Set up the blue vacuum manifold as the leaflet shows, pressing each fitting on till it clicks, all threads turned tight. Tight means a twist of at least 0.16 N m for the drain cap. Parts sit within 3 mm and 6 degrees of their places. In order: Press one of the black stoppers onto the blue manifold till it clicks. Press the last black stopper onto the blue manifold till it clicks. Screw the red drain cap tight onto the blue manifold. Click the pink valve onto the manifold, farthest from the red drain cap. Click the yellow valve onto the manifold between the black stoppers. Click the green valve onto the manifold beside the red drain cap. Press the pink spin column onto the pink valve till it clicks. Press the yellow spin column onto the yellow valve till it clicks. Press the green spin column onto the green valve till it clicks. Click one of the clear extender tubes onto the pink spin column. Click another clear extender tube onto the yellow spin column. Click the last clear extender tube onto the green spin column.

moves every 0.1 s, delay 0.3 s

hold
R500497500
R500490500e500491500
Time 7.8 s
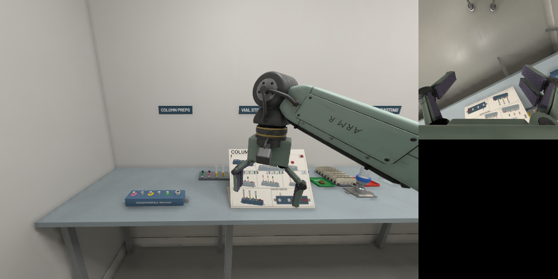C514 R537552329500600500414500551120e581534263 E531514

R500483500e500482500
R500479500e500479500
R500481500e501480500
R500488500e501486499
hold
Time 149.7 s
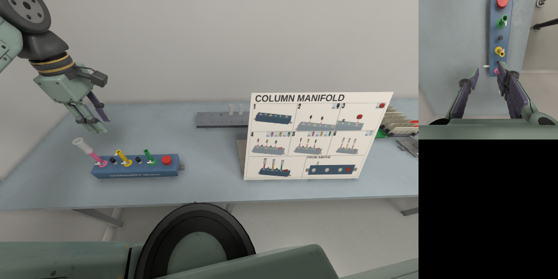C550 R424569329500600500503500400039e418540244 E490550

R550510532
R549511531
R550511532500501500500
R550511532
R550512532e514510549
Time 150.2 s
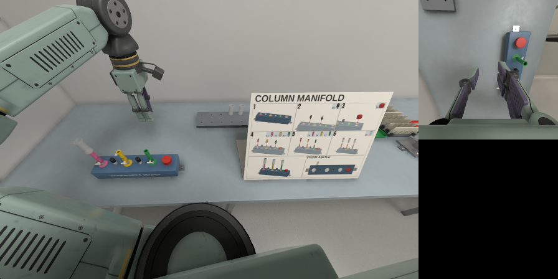C550 R451574346500600500503500400039e420537265 E490550

R549512531e517512549
R549513532
R549512531
R550512531
R549512531
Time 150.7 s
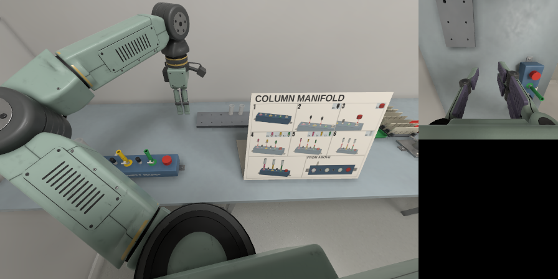C550 R482581365500600499502499400039e429538292 E490550

R548511531
R548511532502501499500
R547512531
R545514529501500500500
R540515526
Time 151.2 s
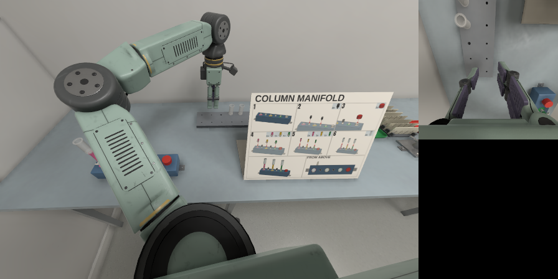C550 R507587380500600499502499400039e447540315 E490550

R527514519
R516511512
R506506506
hold
R499500500
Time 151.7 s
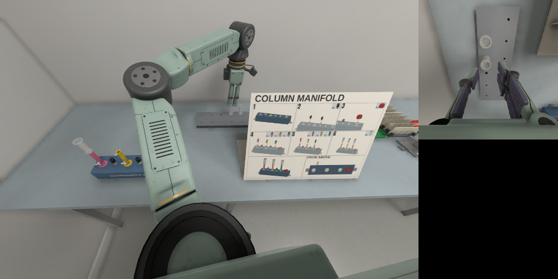C550 R530595395500600499502499400039e468545329 E490550

hold
R500504500
R500513500
R499520500
R499519500
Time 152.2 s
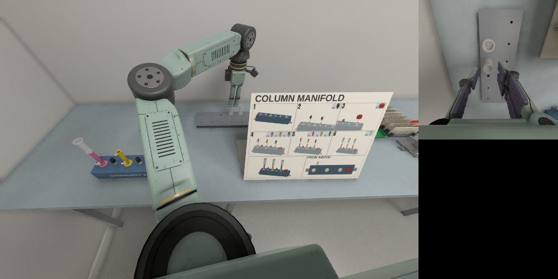C550 R531596396500600500502500400039e469546330 E490550

R500514500
hold
R500502500
R500500500500500500473
hold
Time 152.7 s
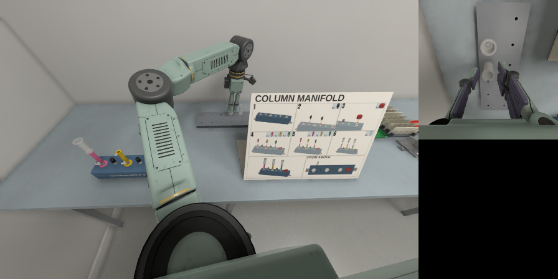C550 R531604396500600500502500400039e468549331 E490550

hold
hold
hold
hold
hold
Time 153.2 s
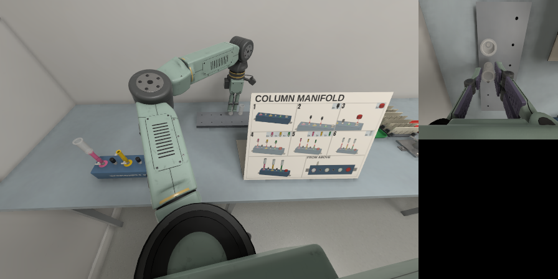C550 R531604396500600500502500400024e468550331 E490550

hold
hold
hold
R500489500
R499477499
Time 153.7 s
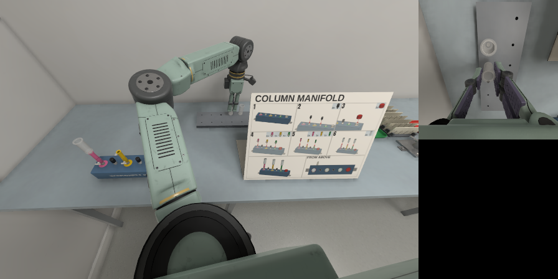C550 R531604396500600500502500400023e468550331 E490550

R493466495
R484460488
R470465478
R459473469
R454482465
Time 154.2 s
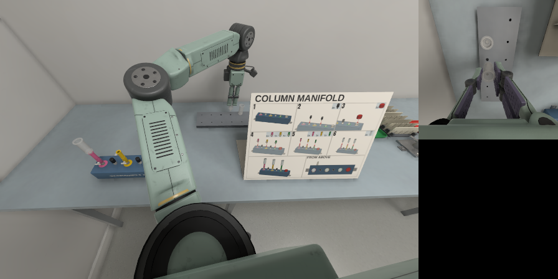C550 R528593394500600500502500400023e468545330 E490550

R451487462
R451490462
R450491462
R451490463
R449490462
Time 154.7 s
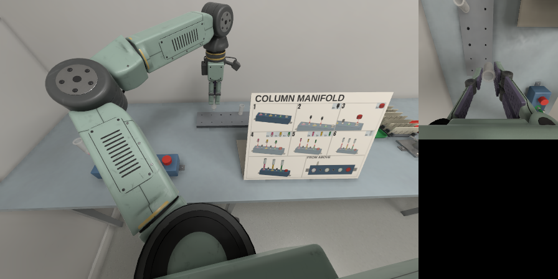C550 R508581379500600501502501400023e447537313 E490550

R450490462
R449490461499499500500
R449491461e477505449
R450492462e480507449
R451492463e484509452
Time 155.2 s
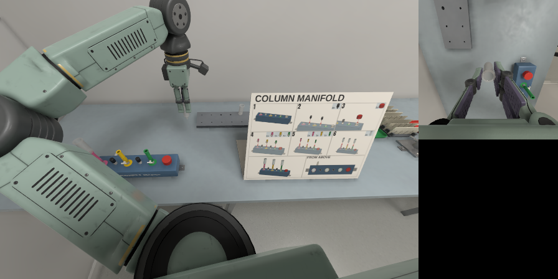C550 R478575356500600501502501400023e427537288 E490550

R450493462
R450495462e494502448
R449496462e498499446
R453499464e503497450
R459504469e505498457
